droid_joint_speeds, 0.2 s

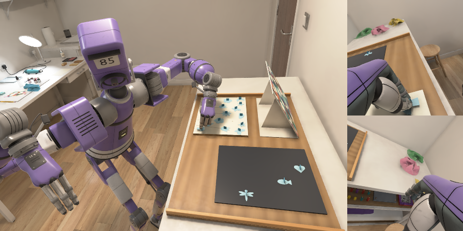R joints -32 77 113 132 101 -98 31, 316 -367 1117, 0 0 -100, 100 0 0, 96, tips 15 -12 123, 21 106 124, 4 106 125, -13 107 122. L joints 129 108 -102 134 117 -60 -28, 298 265 925, -19 -20 -96, -63 77 -4, 0, tips 15 -41 125, 16 -52 126, 7 -44 66, -10 -42 58. Torso joints 364. Camera 850 -427 1587, -61 57 -55, 74 66 -13

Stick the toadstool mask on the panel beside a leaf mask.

[0.00, 0.00, 0.00, 0.00, 0.00, 0.00, 0.00, 0.00, 0.000, 0.000, 0.000, 0.000, 0.000, 0.000, 0.000, 0.000, 0.000, 0.000, 0.000, 0.000, -0.06, 0.00, -0.08, -0.01, -0.05, 0.10, -0.07, 1.00, 0.000, 0.000, 0.000, 0.000, 0.000, 0.000, 0.000, 0.000, 0.000, 0.000, 0.000, 0.000, 0.000]
